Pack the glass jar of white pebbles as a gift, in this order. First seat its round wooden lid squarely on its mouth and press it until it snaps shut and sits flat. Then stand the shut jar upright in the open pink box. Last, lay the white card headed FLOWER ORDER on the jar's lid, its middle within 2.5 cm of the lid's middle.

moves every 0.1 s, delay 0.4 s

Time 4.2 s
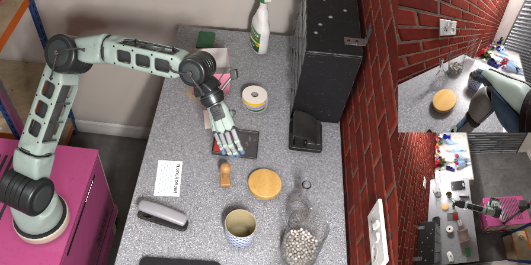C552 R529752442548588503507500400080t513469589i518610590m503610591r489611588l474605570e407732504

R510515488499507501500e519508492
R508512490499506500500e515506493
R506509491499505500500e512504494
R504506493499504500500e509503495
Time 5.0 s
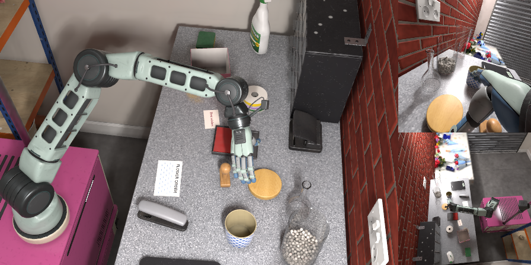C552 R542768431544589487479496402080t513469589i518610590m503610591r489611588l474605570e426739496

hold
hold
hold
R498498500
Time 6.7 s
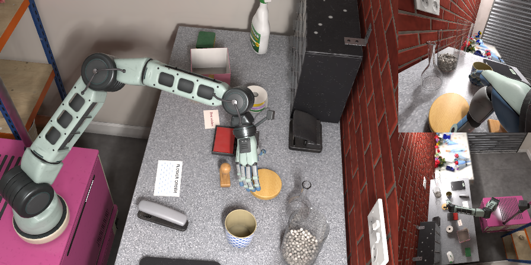C552 R546777428543589486477495403080t513473593i518605594m503605595r489605592l475601574e430743496

R501516499t500501501i500500499m500500501
R500513499t500501500i500498500
R500508499t499497499i500502499m500501500
hold
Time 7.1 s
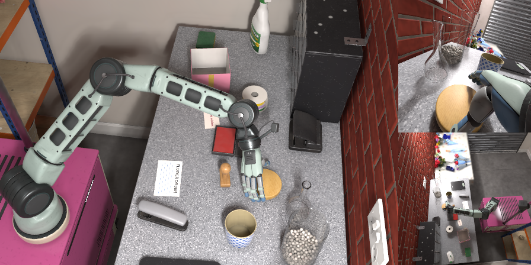C552 R550789427543589486477495403080t513474594i518604595m503604595r489605592l475601575e435748497

Rt496501501i500495505m500492506r500492506l501492507
Rt496500500i500501500m500488508r500488508l501489509
Rm500488508r500488508l501489509
Rt496504502i500495502m500501498r500496502l500497502
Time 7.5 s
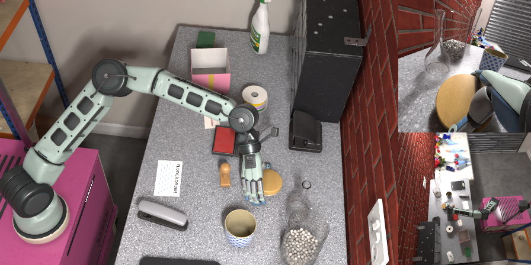C552 R550793427544589486477496403080t516472593i518603595m503604596r489605592l475601575e436750497

Rt497507504i500492504m500504496
Rr500497501
Rt496507504m500501499r500496502l500501500
Rr500495502
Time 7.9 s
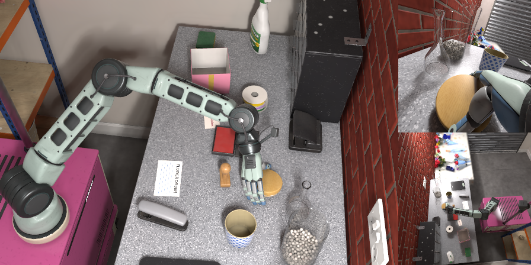C552 R550792427543589486477496403080t516472593i518604595m503594603r490598599l477591584e436750497

Rt495502501
Rr499494502
hold
Rt496500500
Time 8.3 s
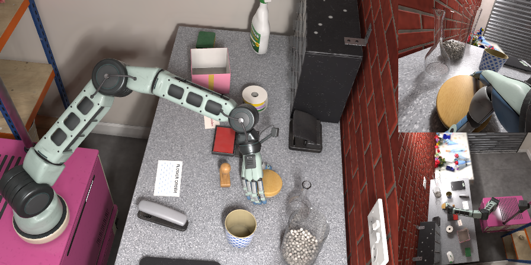C552 R550793427543589486477496403080t517478597i518597599m503598599r490598598l476592582e436750497

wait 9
Rt496500500i500497502r499495502
hold
hold
hold
hold
hold
hold
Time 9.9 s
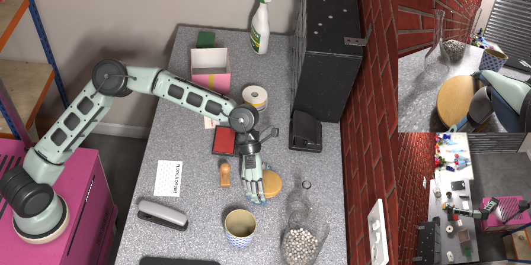C552 R550792427543589486477496403080t517477596i518598599m503598599r490596599l476592583e436750497

hold
R500501500
R500499500
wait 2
Rt499501500i499497501r500499501
hold
R499500500
hold
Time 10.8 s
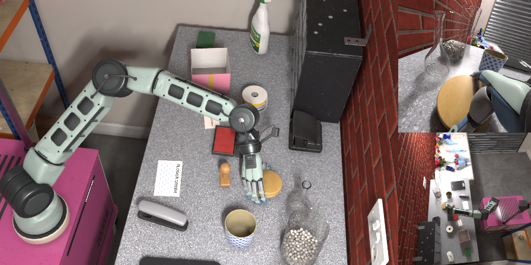C552 R550792427543589486477496403080t515477596i518598599m503598599r490594600l476592583e436750497

hold
Rt499500500i500498501
Rt500499500i500500501r500499500
Rt500498499i500502499m500502499r500502499l500501499
Rt500497498i500502498m500503498r500503498l500503498
Rt499497498i500502498m500504497r500504498
R499499500
Ri500501499m500501499l500502498
Rl500501499
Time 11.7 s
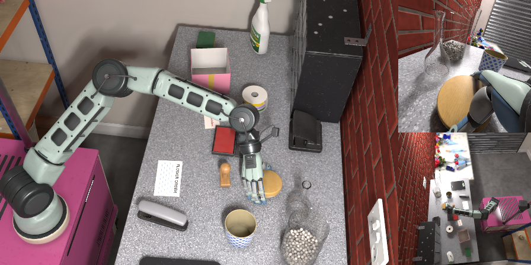C552 R550792427543589486477495403080t516477596i518600598m503598599r490594600l476592583e437750497

Rt500501500i500501499m500501499r500502499l500502498
Rt499501500i500502499r500507495l500504497
hold
Rt499501501m500501500
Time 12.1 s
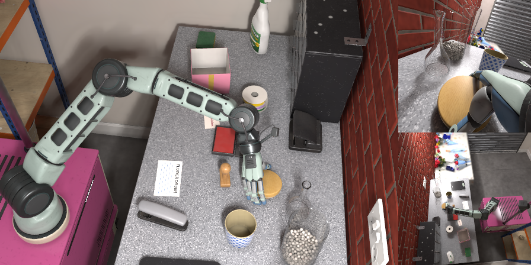C552 R550792427543589486477496403080t515473594i518601596m503602596r490598598l476594581e436750497

Rr500501499l499504496
hold
Rr500501499
R499499498t499500500l499503497
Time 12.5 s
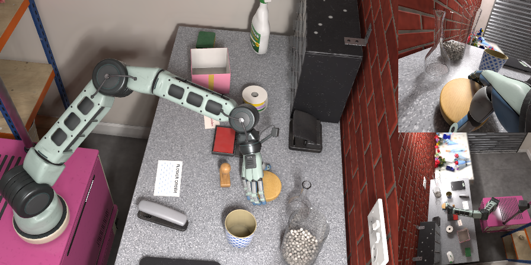C552 R550792427543589486477495403080t515474593i518603595m503603596r490603594l477596580e436750497

R498498496i500501500m500501500
R498498496t499505504i500493506m500493506r500491506l500492507
R498498498t499511507i500488508m500489508r500488508l500489509
Rt499511507i500486508m500488508r500488508
Rt500503501i499492503m500499500r500492504l500496502
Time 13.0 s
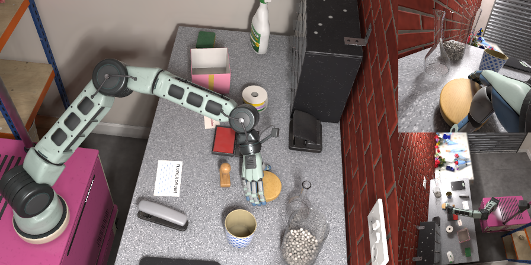C552 R550792426543589486477495403080t514475594i518603595m503604596r490605593l476599577e436750497

Rt501504501i499490504r500496502
Rt501510503i498488504m500500497
Rm500499499
Rt500509503i499489504m500495502r500497501l500501499
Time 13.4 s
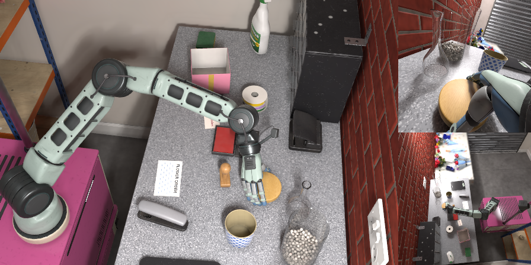C552 R550792426543589485477495403080t512479599i519599600m503595603r490594600l476589585e436750497

Rt499509503i499487505r500494501l499500500
Rt499507502
Rt499507502i499485505m500497501r500496501l500501499
Rt499508503i498484506r500494502
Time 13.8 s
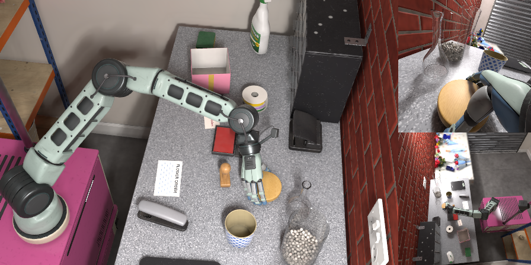C552 R550792426543589485477495403080t513485600i518595601m503595601r490592601l477586587e436750497

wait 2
Rt498510502i498485505r501496501
R500497500
R500488499
R499475498t496508502i498484505m501497501r501495501l499502499
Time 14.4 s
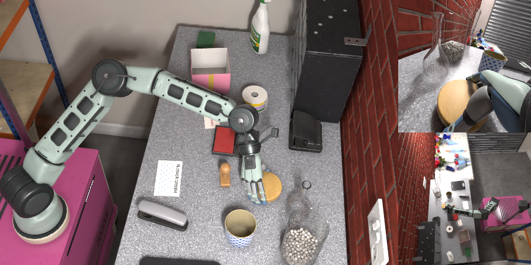C552 R550792426543589485477495403080t514484601i519596601m503593602r489589602l477584588e436750497

R499462498e496486488
R500453499t496510502i499494502m501489503r502493502l499499501e497484484
R499447499t498512502i500500501m500487503r502491502
R499447500t501515503i500493501m499493502r501498501
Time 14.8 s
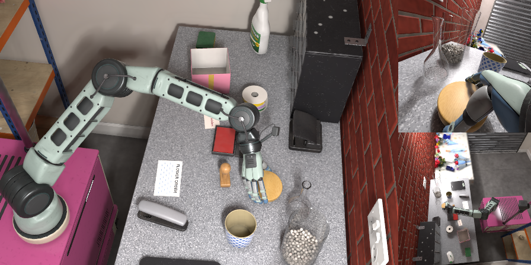C552 R550788425543589485477495403080t514488602i518591603m503594602r488590602l477584588e436750497

R499445500i500492500m499498501
R501448496500499500500t501504502i501500500m500502501l500505497
R504451488500498499500t500489499i501514496m500506500r500502499e508490471
R508462477500495499500i501514497
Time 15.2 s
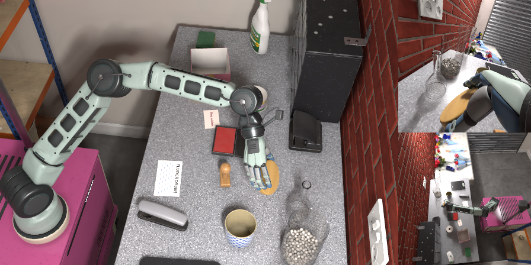C552 R550768425543589485477495403078t512492603i517581607m504584605r489590602l476583589e435744491

R506481480i500510497
R502495492500498500500l501500500
Rl500499501
R499499500
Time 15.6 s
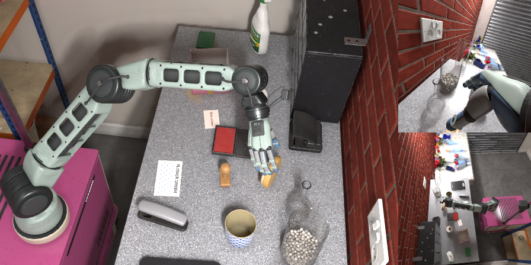C552 R551746422544589486479495402077t513495605i518583606m503588606r490589602l476587586e437740481

Rl500501500
hold
R499498500
hold
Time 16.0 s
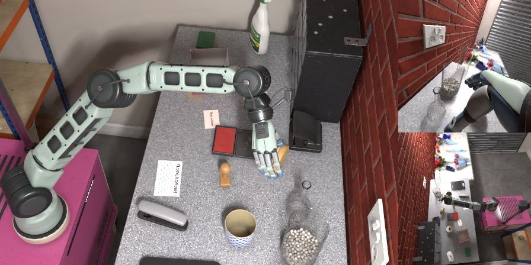C552 R553744418544589488482495402080t513490603i518589604m503590605r490590602l477587586e439739475

hold
hold
hold
hold
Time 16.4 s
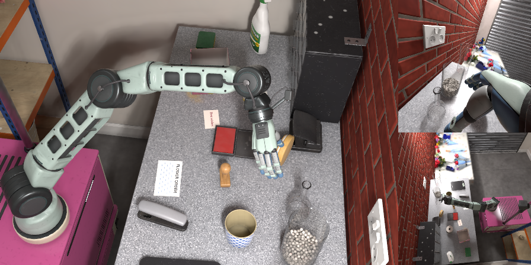C552 R553744418544589488482495402080t513490603i518589604m503590605r490590602l477587586e439739475

hold
hold
hold
hold
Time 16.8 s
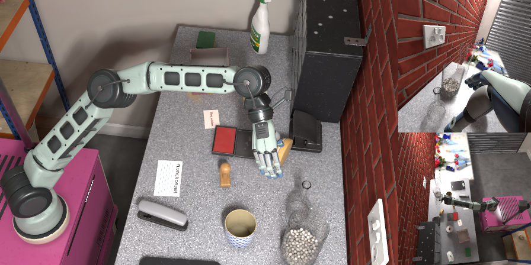C552 R553744418544589488482495402080t513490603i518589604m503590605r490590602l477587586e439739475

hold
hold
hold
hold
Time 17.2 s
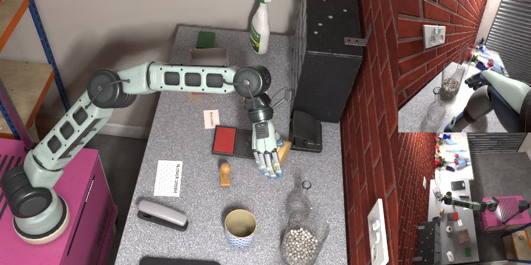C552 R553744418544589488482495402080t513490603i518589604m503590605r490590602l477587586e439739475

hold
hold
hold
hold
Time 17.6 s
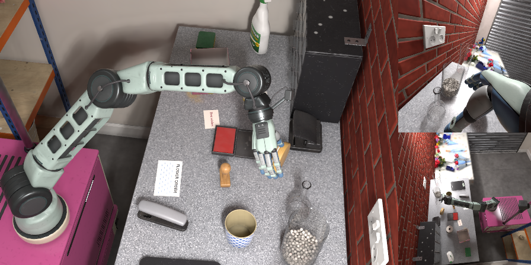C552 R553744418544589488482495402080t513490603i518589604m503590605r490590602l477587586e439739475

R500501503499496502500t500507501i500495502m500492500r500492500l500494503
R501503507498492503500t500511501i500490501m500488500r500487500l500491505
R502506511498488504500t500508501m500488500r500488500l500494503
R503507514498485506500t500505500i500495500m500495500r500495500l500496502
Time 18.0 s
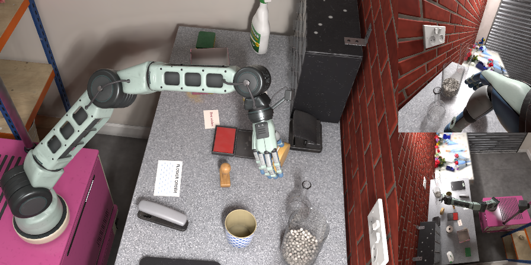C552 R553744418544589488482495402080t513490603i518589604m503590605r490590602l477587586e439739475

R503507514497484506500t500504500i500496500m500496500r500498500
R503507514496483506500t500505501i500497501m500499500
R504508514497483507500t500503500i500497500m500498500
R504507513497484507500t500505500i500498500
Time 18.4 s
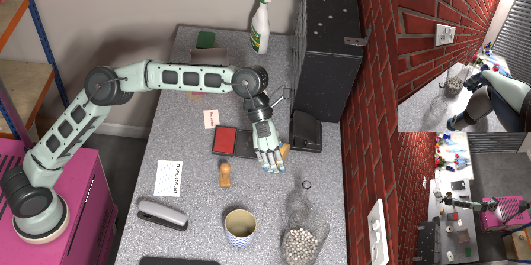C552 R554746422541591491496492400067t513499605i517579605m503578605r490577602l477579590e437738477

R503507513497484506500t500511500i500495500m500497500
R503507514497483506500t500501500i500499500m500499500e493492495
R504507513497483506500t500496500i500501500e495493493
R504507513497484506500m500501500e497495493
